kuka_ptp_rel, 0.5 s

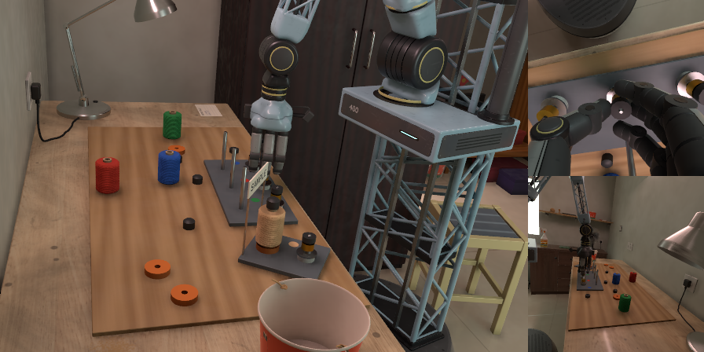R joints -3 23 -10 143 16 15 -82, 448 -45 78, 1 0 -100, 51 86 0, 21, tips 0 -17 175, 30 6 174, 0 27 179, -30 7 174. Torso joints 526. Camera 1171 1009 623, -52 -75 -41, -85 52 11

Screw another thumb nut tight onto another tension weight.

PTP_REL {A1 -5.43, A2 0.53, A3 -6.01, A4 0.15, A5 9.30, A6 0.97, A7 20.11}
GRIP(5.3)
SET_middle({middle_x 0.0, middle_y -1.1, middle_z -0.4})
SET_ring({ring_x 0.0, ring_y -1.1, ring_z 0.0})
